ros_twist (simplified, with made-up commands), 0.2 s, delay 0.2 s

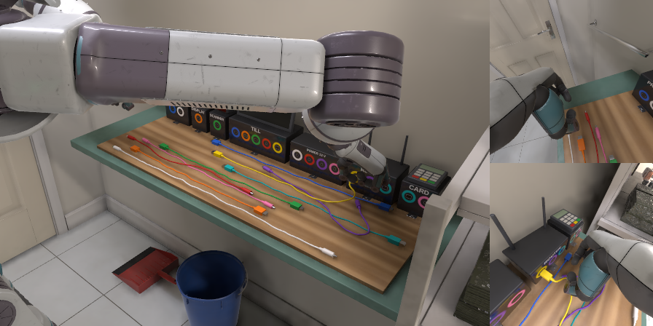R 724 -446 84, 25 19 -95, 27 -96 -12, 9, tips 24 37 133, 26 79 135, 9 55 93. L 558 331 149, 28 4 -96, 9 -100 -2, 11, tips 24 -36 133, 26 -81 135, 8 -54 93. Base. Camera -223 -839 730, 66 55 -51, 64 -77 0

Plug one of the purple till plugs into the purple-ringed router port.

right_twist: {linear: {x: -0.059, y: -0.061, z: -0.042}, angular: {x: -0.23, y: -0.07, z: 0.50}}
right_gripper: {position: 0.008}
right_thumb: {thumb_x: 0.000, thumb_y: 0.000, thumb_z: 0.000}
right_index: {index_x: 0.000, index_y: 0.000, index_z: 0.000}
right_middle: {middle_x: 0.000, middle_y: 0.000, middle_z: 0.000}
left_twist: {linear: {x: 0.000, y: 0.000, z: 0.000}, angular: {x: 0.00, y: 0.00, z: 0.00}}
left_gripper: {position: 0.011}
left_thumb: {thumb_x: 0.000, thumb_y: 0.000, thumb_z: 0.000}
left_index: {index_x: 0.000, index_y: 0.000, index_z: 0.000}
left_middle: {middle_x: 0.000, middle_y: 0.000, middle_z: 0.000}
cmd_vel: {linear: {x: 0.000, y: 0.000}, angular: {z: 0.00}}
